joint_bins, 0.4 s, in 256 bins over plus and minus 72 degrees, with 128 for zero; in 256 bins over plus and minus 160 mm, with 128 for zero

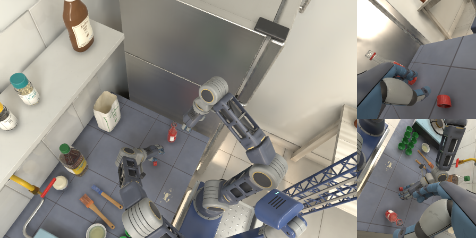R joints -17 -20 -35 88 1 100 -81, 412 -273 1119, -9 -40 -91, 45 80 -39, 64, tips 12 1 105, 20 77 106, 6 77 105, -9 34 56. L joints 3 33 40 106 35 51 -107, 532 -184 796, -11 -13 -98, 44 88 -17, 38, tips 22 -37 103, 18 -86 105, 3 -90 105, -11 -90 102. Torso joints 311. Camera 352 223 2022, 12 -47 -88, -90 -43 10

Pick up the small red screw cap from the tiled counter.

128 128 128 128 128 128 128 200 128 128 128 128 128 128 128 128 128 128 128 128 128 111 132 148 140 94 130 123 128 128 128 128 128 128 128 128 128 128 128 128 128
